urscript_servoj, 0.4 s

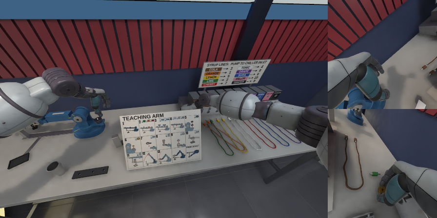R joints 99 39 -99 78 102 -38 -27, 823 -132 871, -1 0 -100, 55 84 0, 25, tips 22 35 153, 30 81 155, 6 79 154. L joints 66 72 -39 119 58 -74 42, 658 379 1084, 0 -1 -100, -100 0 0, 59, tips 22 -18 153, 30 -97 155, 6 -97 155. Torso joints 503. Base. Head 3 39. Camera 186 5 1483, 78 4 -63, 5 -100 0
servoj([1.7219, 0.6805, -1.7301, 1.3549, 1.7720, -0.6634, -0.4650]) # right
rq_move(202) # right
set_thumb([0.022, 0.035, 0.153]) # right
set_index([0.030, 0.081, 0.155]) # right
set_middle([0.006, 0.079, 0.154]) # right
servoj([1.1454, 1.2511, -0.6889, 2.0855, 1.0190, -1.2988, 0.7324]) # left
rq_move(129) # left
set_thumb([0.022, -0.018, 0.153]) # left
set_index([0.030, -0.097, 0.155]) # left
set_middle([0.006, -0.097, 0.155]) # left
set_torso([0.503])
set_base([0.000, 0.000, 0.0000])
set_head([0.0531, 0.6807])

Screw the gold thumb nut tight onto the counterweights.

rq_move(241) # right
set_thumb([0.022, 0.046, 0.150]) # right
set_index([0.030, 0.074, 0.153]) # right
set_middle([0.006, 0.075, 0.153]) # right
rq_move(130) # left
set_index([0.029, -0.097, 0.155]) # left
set_middle([0.006, -0.097, 0.154]) # left
set_base([0.000, 0.000, -0.0001])
